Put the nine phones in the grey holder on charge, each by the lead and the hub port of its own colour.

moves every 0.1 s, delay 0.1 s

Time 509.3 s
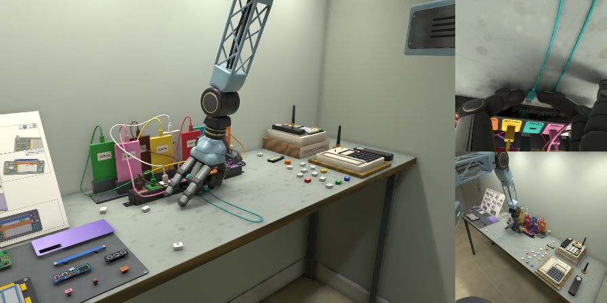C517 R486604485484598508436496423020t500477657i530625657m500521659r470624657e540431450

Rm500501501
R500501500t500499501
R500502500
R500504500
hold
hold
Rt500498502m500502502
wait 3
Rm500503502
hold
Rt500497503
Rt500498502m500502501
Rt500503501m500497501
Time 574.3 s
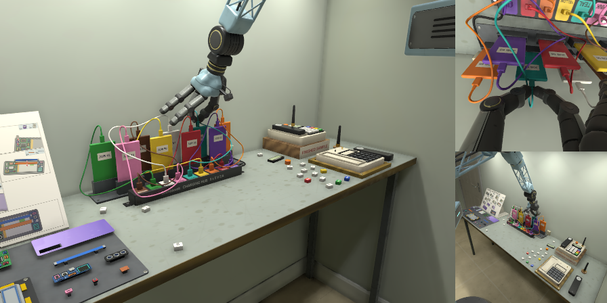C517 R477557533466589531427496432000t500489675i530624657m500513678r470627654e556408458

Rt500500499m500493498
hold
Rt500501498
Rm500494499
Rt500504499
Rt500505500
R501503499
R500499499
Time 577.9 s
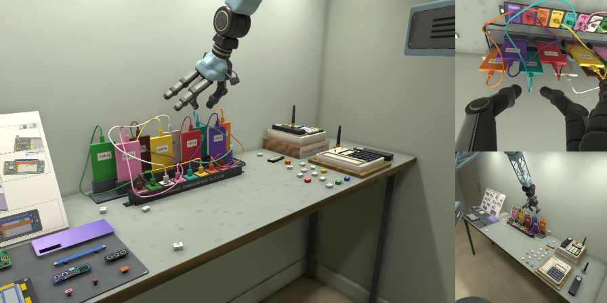C517 R481544528466589530427495432036t500469675i530624657m500528678r470627654e561396454

R511479487t500477500m500524500
R518477474501500501500t500477500m500523500r500498502
R524483462502501501500t500483500m500516500
R527490454505502503500
R528495450508502505500t500494500e497471464
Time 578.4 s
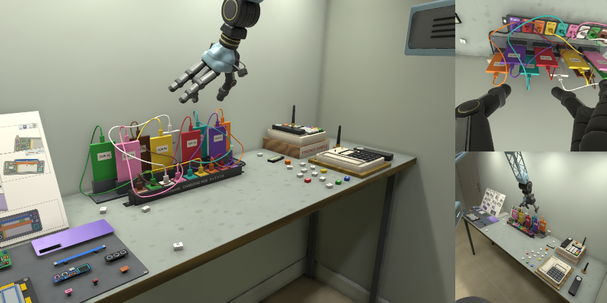C517 R487537521465589531427495432081t500448676i530624657m500552678r470626656e565384447

R530499448510503505500e493478464
R529500449510503505500e490483464
R528500452510503505500
R525500455509502505500
R521500463507502503500
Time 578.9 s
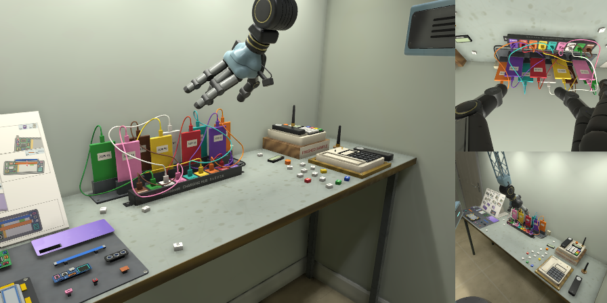C517 R502535493459578547424499435095t500440676i530624657m500558678r470625656e562373430

R516500472504501502500
R509500485
hold
hold
hold
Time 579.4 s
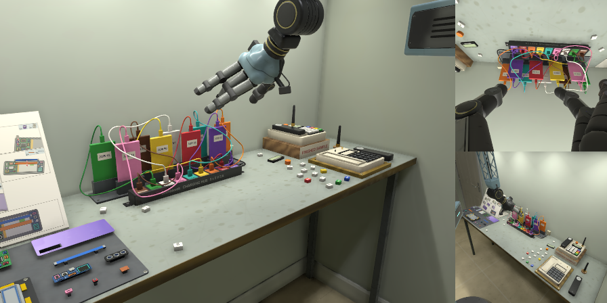C517 R510534481456573553423500436095t500440676i530624657m500558678r470625656e559371423

hold
R500500500
hold
hold
hold
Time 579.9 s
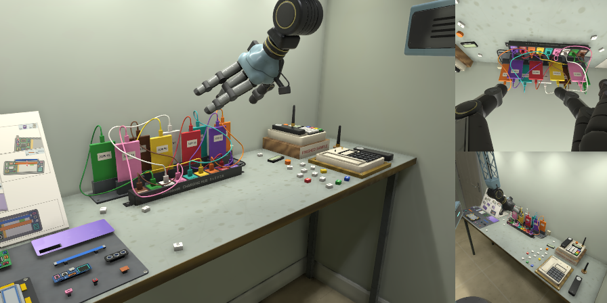C517 R509534481456573552423500436095t500440676i530624657m500558678r470625656e559371423

hold
hold
hold
hold
hold
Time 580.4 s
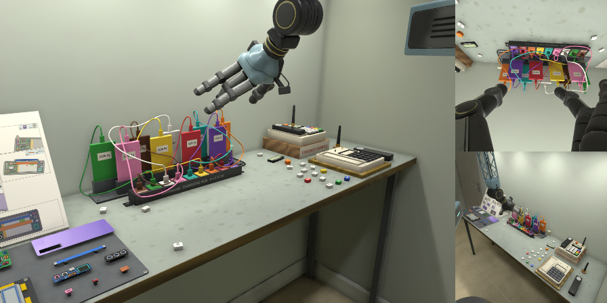C517 R509534481456573552423500436095t500440676i530624657m500558678r470625656e559371423

done
